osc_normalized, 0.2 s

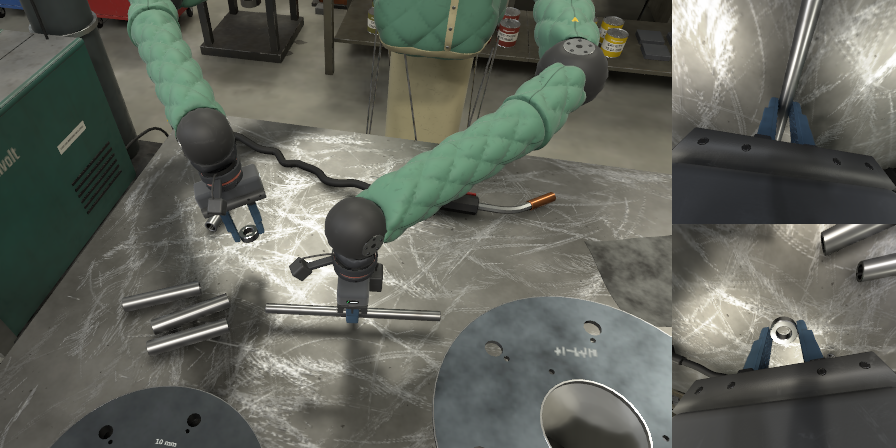R 923 -259 84, 2 20 -98, 50 -85 -16, 35. L 1020 -41 36, 0 0 -100, -99 -16 0, 17. Camera 1495 46 773, -66 -16 -73, -22 97 -1

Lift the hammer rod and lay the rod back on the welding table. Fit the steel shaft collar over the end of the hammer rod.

[0.073, 0.015, 0.070, 0.204, -0.030, 0.081, 0.54, -0.001, 0.000, 0.094, 0.000, 0.000, -0.001, 0.99]
